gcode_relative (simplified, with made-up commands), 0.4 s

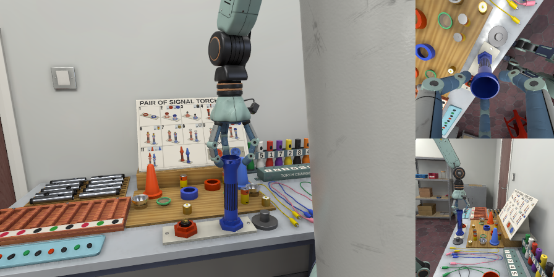R 364 -2 186, 0 0 -100, -96 26 0, 55, tips 0 -35 146, 31 18 146, -30 18 147. Base. Camera -134 303 351, 88 -43 -19, -45 -89 -3

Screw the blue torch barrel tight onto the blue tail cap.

G91 G1 X0.0 Y0.0 Z0.0 A0.0 B0.0 C0.0 S30.0
M100 (thumb) 0.0 12.9 -4.1
M100 (index) -15.4 -9.4 -5.6
M100 (middle) 16.1 -9.2 -6.6
